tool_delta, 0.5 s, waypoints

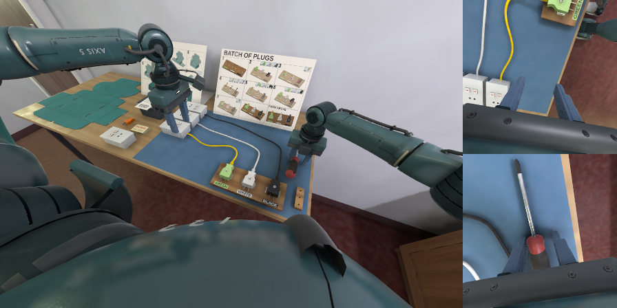R 255 464 377, 0 100 1, 90 0 -44, 42. L -160 299 392, 0 100 0, -38 0 -92, 50. Base. Head 23 49. Camera 482, 0 75 66, 100 0 0

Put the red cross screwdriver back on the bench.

R501500421500500500500 L500500500 E500500
